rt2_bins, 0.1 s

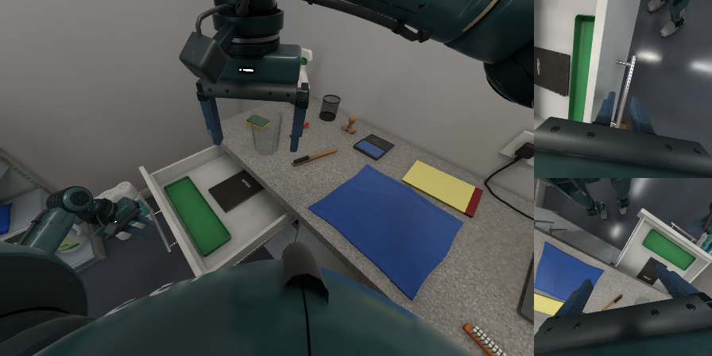R 347 63 488, 0 0 -100, 0 100 0, 110. L 341 430 109, 20 -34 -92, -68 63 -38, 28. Base. Head 8 48. Camera 107 11 669, 66 9 -74, 14 -99 0

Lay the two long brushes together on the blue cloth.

0 128 128 128 128 128 128 0 128 121 145 127 126 125 144 128 128 128 128 128
